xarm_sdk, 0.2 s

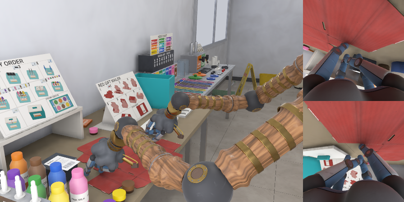R 801 -193 801, 56 -26 -79, 77 51 38, 0, tips 0 27 161, 31 6 189, -1 36 190, -32 4 190. L 877 202 789, 59 -13 -80, -68 46 -58, 0, tips 0 -27 160, 31 -5 189, -1 -36 190, -32 -4 190. Base. Camera 256 1012 1377, 40 -87 -29, -91 -42 0
right.set_servo_cartesian([800.9, -192.5, 800.6, 154.4, 29.0, 110.7])
right.set_gripper_position(0)
right.move_thumb(0.0, 27.4, 160.5)
right.move_index(31.3, 6.2, 189.4)
right.move_middle(-0.9, 35.6, 190.0)
right.move_ring(-32.2, 3.6, 189.9)
left.set_servo_cartesian([877.1, 202.0, 788.9, -144.0, 10.6, -116.3])
left.set_gripper_position(0)
left.move_thumb(0.0, -27.5, 160.1)
left.move_index(31.1, -5.0, 188.9)
left.move_middle(-1.3, -36.0, 190.4)
left.move_ring(-31.6, -3.7, 190.0)
base.move(0.0, 0.0, 0.0)

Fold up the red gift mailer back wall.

right.set_servo_cartesian([798.2, -205.7, 799.8, 154.6, 29.1, 110.8])
right.move_thumb(0.0, 28.0, 160.0)
right.move_index(37.1, 2.3, 190.7)
right.move_middle(-0.9, 33.6, 189.2)
right.move_ring(-32.1, 3.5, 189.9)
left.set_servo_cartesian([874.4, 188.8, 787.7, -144.1, 10.7, -116.3])
left.move_thumb(0.0, -28.2, 158.4)
left.move_index(34.6, -2.8, 190.1)
left.move_middle(-1.3, -32.8, 190.1)
left.move_ring(-31.5, -3.8, 190.0)
